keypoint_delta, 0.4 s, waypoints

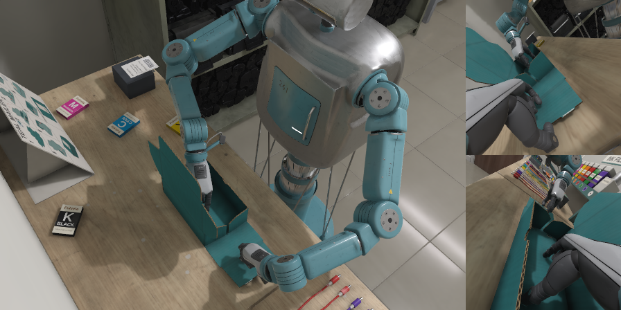R -27 1153 767, 0 100 -1, 18 -1 -98, 57, tips 15 -4 125, 15 93 127, 6 45 63. L 115 1158 549, -4 100 5, 65 7 -76, 27, tips 15 -18 107, 16 -75 108, 6 -43 74. Base. Camera 1169, 4 77 63, 100 -5 0

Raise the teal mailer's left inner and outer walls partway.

R499515503503500486496501519t501518501i501488501m500500500 L474455533497500505503500498t501498499i500500500m500500500 B500500500
